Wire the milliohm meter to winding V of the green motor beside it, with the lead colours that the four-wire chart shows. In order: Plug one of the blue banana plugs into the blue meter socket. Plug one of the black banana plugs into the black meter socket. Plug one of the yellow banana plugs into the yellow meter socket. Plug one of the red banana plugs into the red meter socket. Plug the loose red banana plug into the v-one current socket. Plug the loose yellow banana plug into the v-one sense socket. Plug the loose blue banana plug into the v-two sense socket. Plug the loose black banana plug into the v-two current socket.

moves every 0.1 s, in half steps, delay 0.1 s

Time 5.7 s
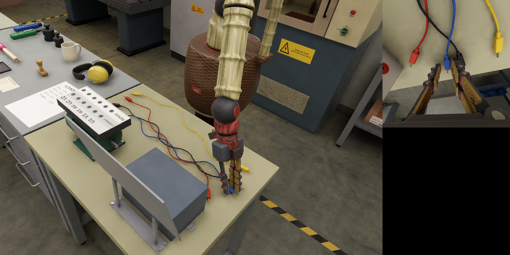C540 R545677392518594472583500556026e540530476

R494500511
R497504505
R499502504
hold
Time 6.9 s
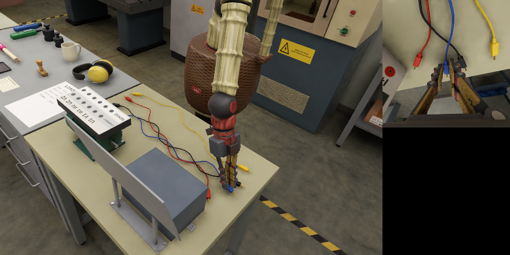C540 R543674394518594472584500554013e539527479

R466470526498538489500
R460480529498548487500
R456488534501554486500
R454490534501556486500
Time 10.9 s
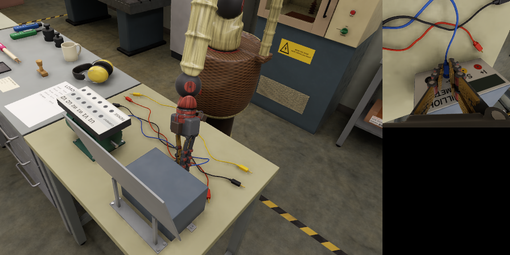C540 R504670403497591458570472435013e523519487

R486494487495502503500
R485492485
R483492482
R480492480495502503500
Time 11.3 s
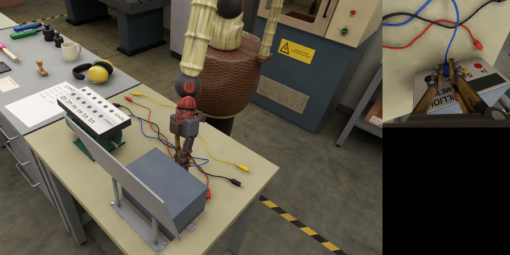C540 R503670403497591458570472435013e523519486

R478492477495504505500
R475490473
R473490470493504507500
R473490472
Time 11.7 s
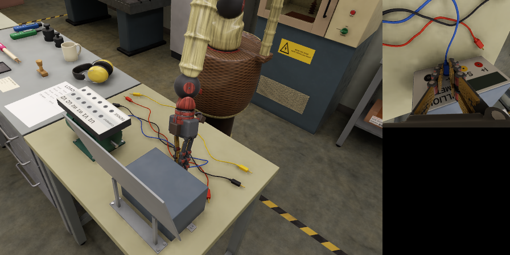C540 R502670402497591458570472434013e522520485

R498498502500500500500
hold
hold
R496498501500500500500
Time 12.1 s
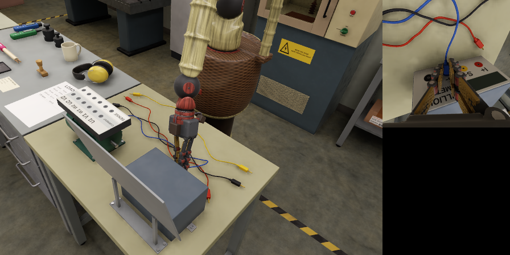C540 R502670402497591458570472434013e522519486

hold
hold
R499500506
R502500509
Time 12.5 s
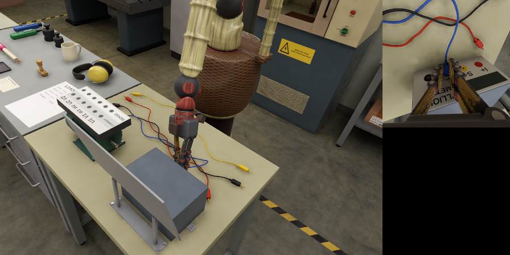C540 R502670402497591458570472434013e522519486

hold
hold
R497498504
R493498496
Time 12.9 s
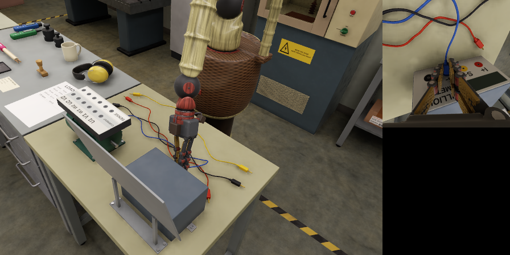C540 R502670402497590457570472434013e523519487

R491498496
R491498496500500500510
R493498496500500500506
hold
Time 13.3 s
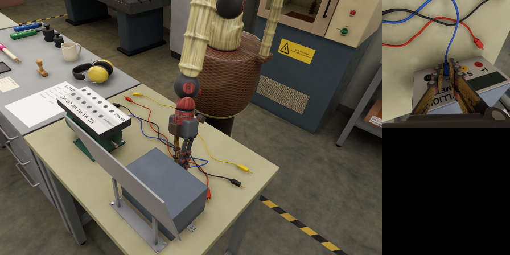C540 R502670402497591458570472434013e522519485

hold
hold
hold
R498496500500500502511
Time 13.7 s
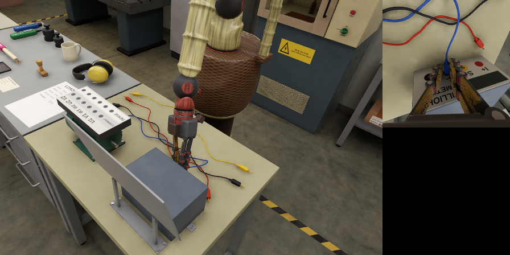C540 R502670402497591458570472435019e522519485

R502484511
R510468522
R518450532500492502500
R524444533501482504500
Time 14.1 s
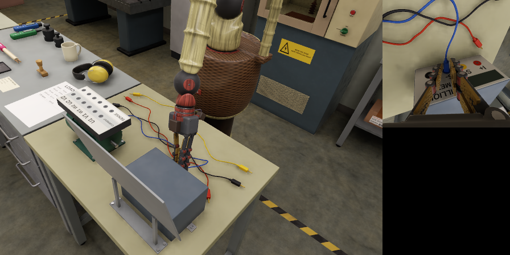C540 R503666403497591458571472435019e523516487

R533458521503468507500
R544482507504456509500
R553496498506444511500
R560496496505436513500
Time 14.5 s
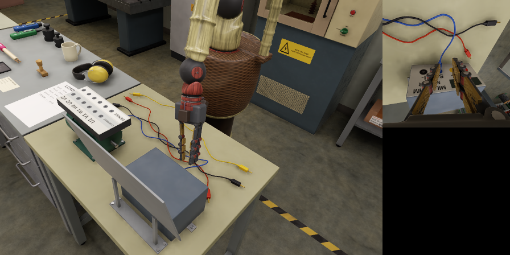C540 R510659406502592460586478455030e526509491

R564498496504430513500
R566500497502428513500
R566502497500428510500
R566502495500430510500
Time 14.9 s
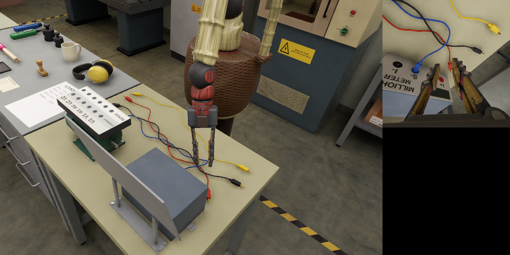C540 R524660405511593466599488502030e530510489

R567504493500430508500e518520471
R567506493498430508500e518524471
R565508493496430507500e518526473
R564512496495432505500e520530473
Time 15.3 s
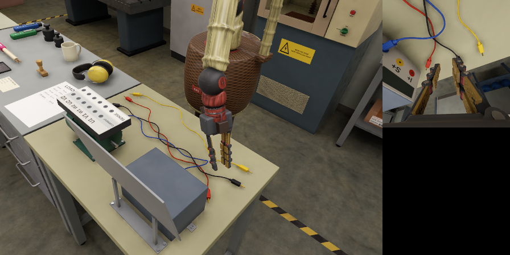C540 R538662403520594474587495550030e534512485

R558510495495438503500
R549516498495448503500
R533528500496464501500
R518534502498480500500
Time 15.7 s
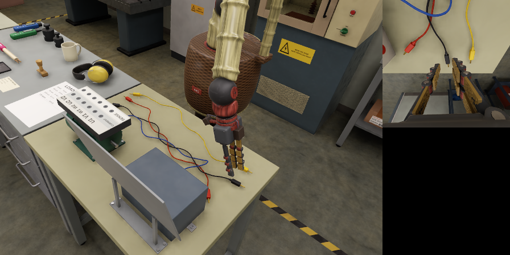C540 R549665401526595481559500581030e538517481

R507528505498492500500
R502514502
R499502504
R499498504500500500500
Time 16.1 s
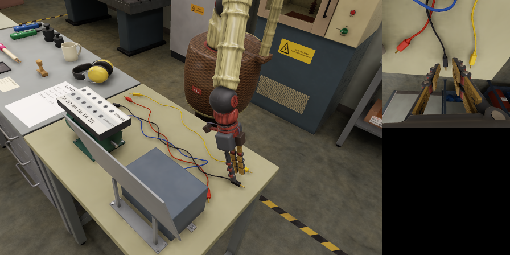C540 R550671401528594482554500584030e539522478

hold
hold
hold
hold
R500506502
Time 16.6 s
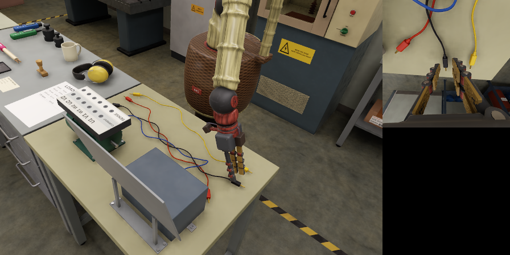C540 R550671401527595482554500584030e539523478

R500516500
R500522502
R500520502
R500516502
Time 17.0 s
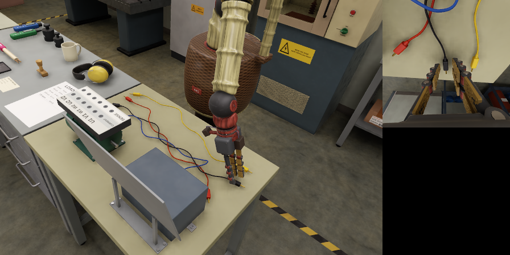C540 R550675401528595483554500584030e538525477

R499512504500500500470
R499506504
hold
hold
